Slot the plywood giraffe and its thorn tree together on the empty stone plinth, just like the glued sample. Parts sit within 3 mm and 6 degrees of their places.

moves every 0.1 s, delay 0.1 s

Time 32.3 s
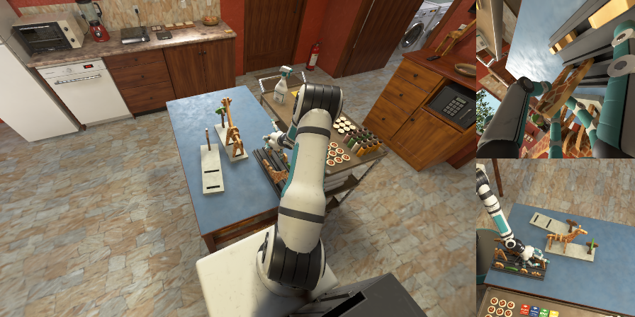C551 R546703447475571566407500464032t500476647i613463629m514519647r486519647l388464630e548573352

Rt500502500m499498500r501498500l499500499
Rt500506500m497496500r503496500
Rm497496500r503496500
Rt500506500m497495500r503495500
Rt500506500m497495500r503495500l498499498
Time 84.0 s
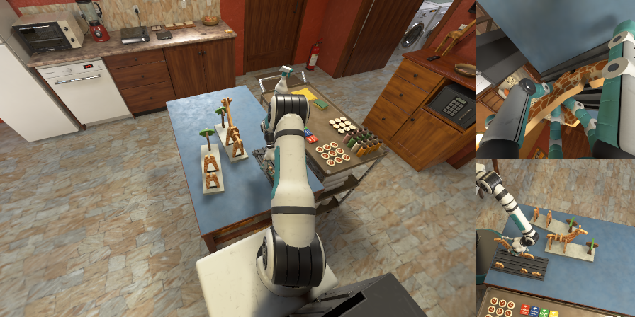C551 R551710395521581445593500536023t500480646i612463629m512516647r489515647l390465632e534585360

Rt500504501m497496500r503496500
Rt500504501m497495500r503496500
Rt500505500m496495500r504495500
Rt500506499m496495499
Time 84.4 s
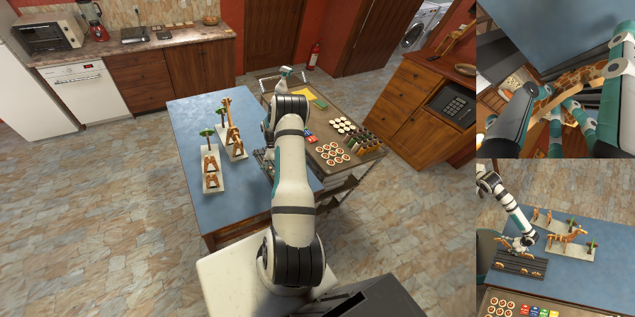C551 R551710395521581445593500536013t500485647i612463629m508511647r492511647l390465632e534585360

Rt500507496m496495496r504495496
Rt500520487i498501502m490485488r510486488l500499500
Rt500530477i495502505m484477479r516477479l503501502
R501499499t500532474i493503506m483475477r517476477l506502505
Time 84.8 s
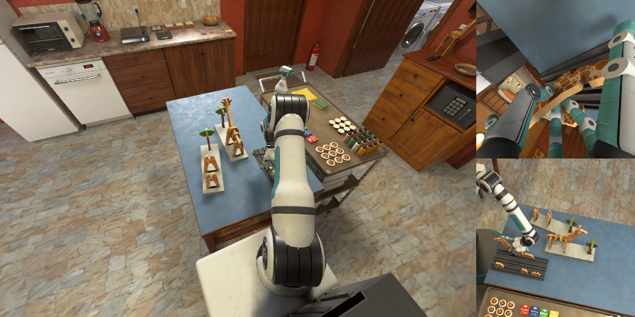C551 R551710395521581445593500536008t500487647i612463630m507510647r494509646l390464632e534585360

R501498499i493502506r516476478l507502505
R500494499i494502505l506502505
R500490499i494502505l506502504
R500487499l506502504
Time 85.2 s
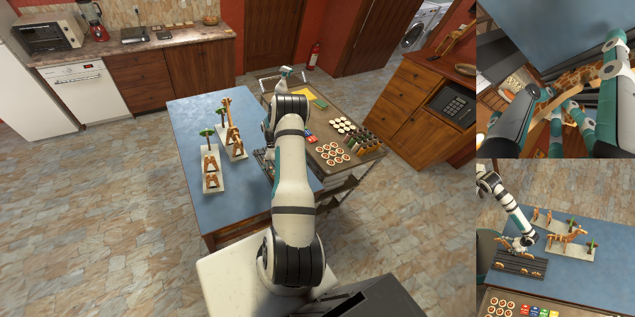C551 R551709395521581445593500536007t500488646i605466636m506509646r494509646l397466637e534584360

R500487499
R500490499r515475478l505502503
R500493499
R500496499l504501502
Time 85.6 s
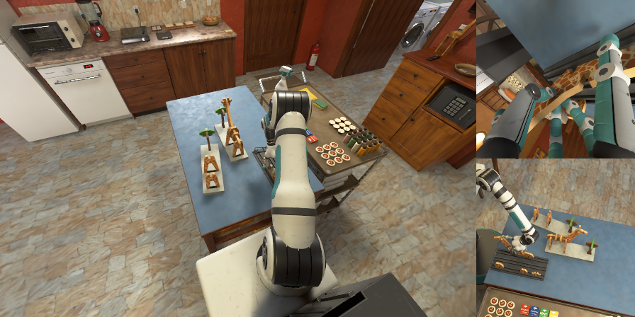C551 R551704395521581445593500536007t500488646i600467640m506509646r494509646l404469642e534581358

Rl503501502
hold
Rm484475477l503501501
Rl501500500
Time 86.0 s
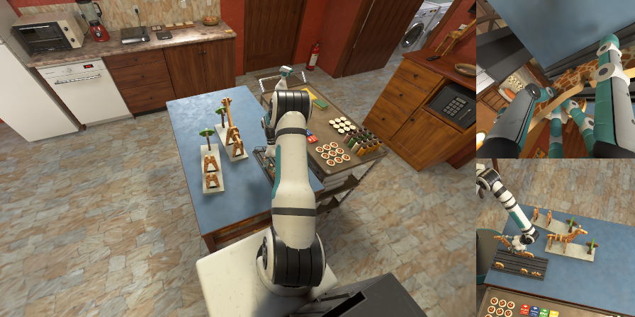C551 R551704395521581445593500536007t500488646i600467640m506509646r494509646l408470644e534581358

hold
Rl502501501
hold
R500498499
R500497499501499500500
R499495499501498500500
R498493500501494501500
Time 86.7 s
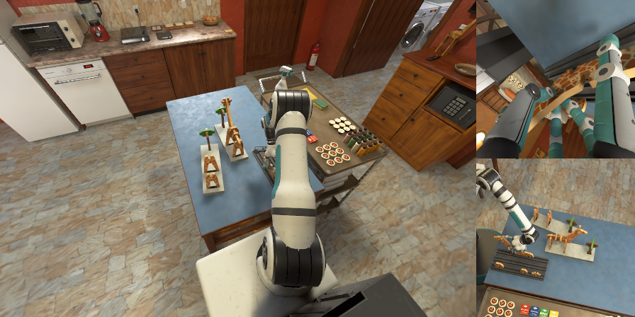C551 R551703395522581446593500537007t500488646i600467640m506509646r494509646l410471645e534580358

R496491501501490501500
R494490501502486501500
R492491501502484501500t500530476m485474477r514475478
R491492501503482501500
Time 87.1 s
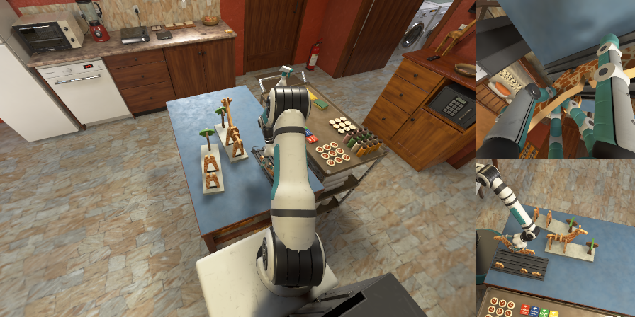C551 R549700396529582451586500552007t500488646i600467640m506509646r494509646l410471645e530575355

R491492501502481502500
R490492501502481502500
R490492501502481502500
R490492501501481501500
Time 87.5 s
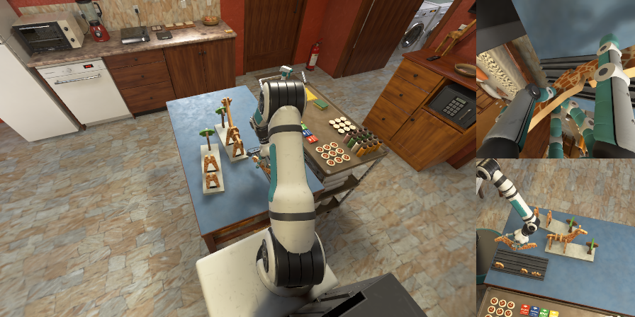C551 R546698397538584462571500571007t500488646i600467640m506509646r494509646l410471645e526570352

R489492502501482501500
R488492502501482502500
R488492500501481502500
R488492499500481501500
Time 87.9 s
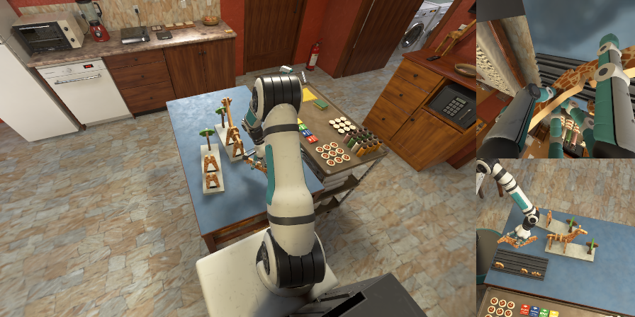C551 R541695399545586476546501589007t500488646i600467640m506509646r494509646l410471645e521563346

R487492500500481501500
R486492501500481502500
R486491502501481502500
R486491503501482502500
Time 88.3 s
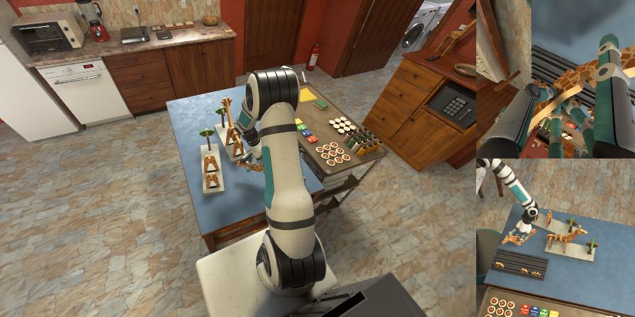C551 R535692400548587490519501598007t500488646i600467640m506509646r494509646l410471645e517558342

R484490506500482502500
R483489508500481501500
R483488510501481501500r513474478
R483487510501481502500
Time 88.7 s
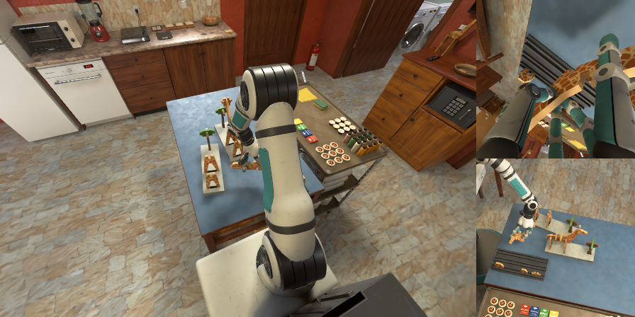C551 R529688403548588502494501600007t500488646i600467640m506509646r494509646l410471645e515555338

R482487509501481502500
R481487508501481501500
R480487508501482501500
R480487507501482501500m486473477
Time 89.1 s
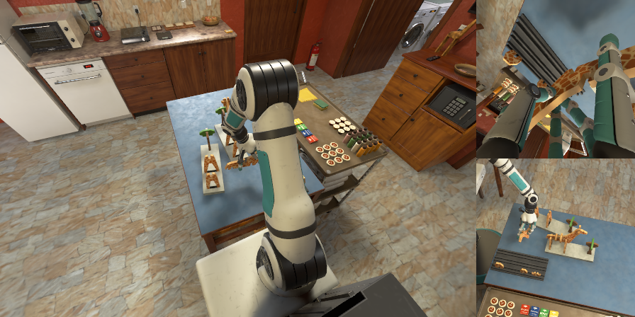C551 R520683408544588516467499594007t500488646i600467640m506509646r494509646l410471645e513551333

R480487506502481500500
R479487506502481500500
R479487505501481500500
R479486504501481499500
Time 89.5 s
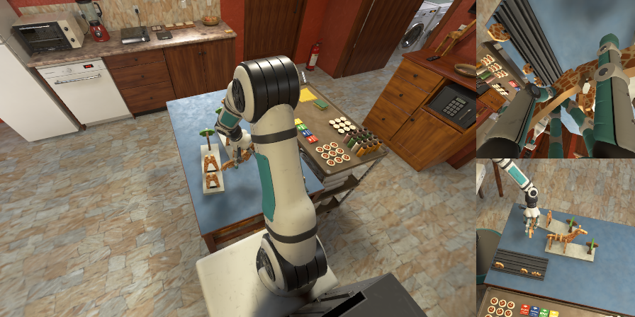C551 R511678411537588529442497582007t500488646i600467640m506509646r494509646l410471645e512548328

R478486503502481499500
R477487502502481499500
R477488502501481499500
R476489502501482499500
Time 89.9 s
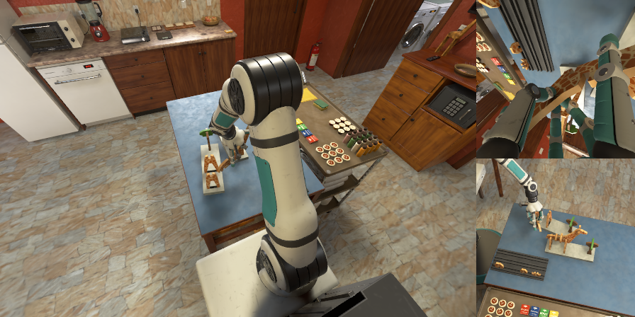C551 R501673413529587540421497562007t500488646i600467640m506509646r494509646l410471645e511544323

R474491502502482499500
R472493502502481499500
R471494502502481499500
R471494502502481499500
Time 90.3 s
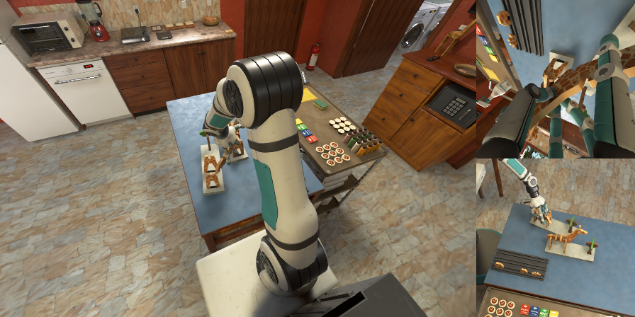C551 R487669415517585550406498535007t500488646i600467640m506509646r494509646l410471645e509543320

R470495501502481499500
R470495499502481499500
R470495498502481499500
R471495497502482499500
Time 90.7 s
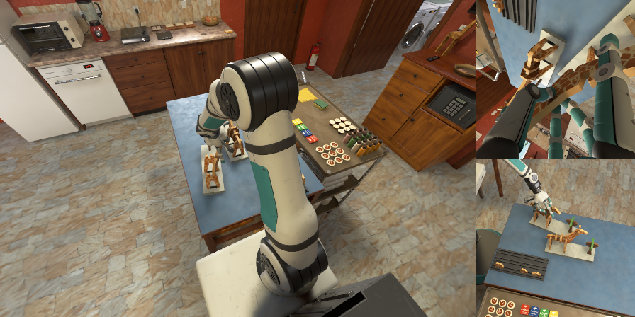C551 R474667415504583555400500507007t500488646i600467640m506509646r494509646l410471645e507543318

R474497497502484499500
R481500496502488500500
R488503497501492500500
R495504498501496500500m487473477r512474479
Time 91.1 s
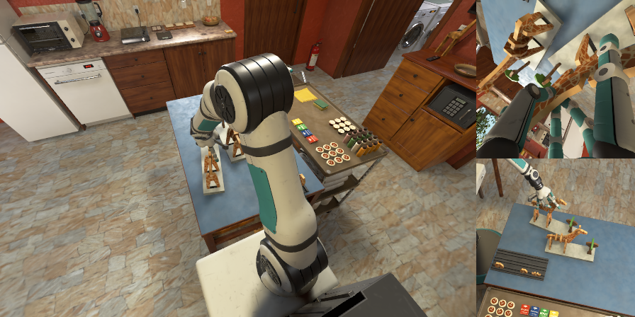C551 R463667414493582557401501486007t500488646i600467640m506509646r494509646l410471645e506543318

R499503499500498500500
hold
hold
hold
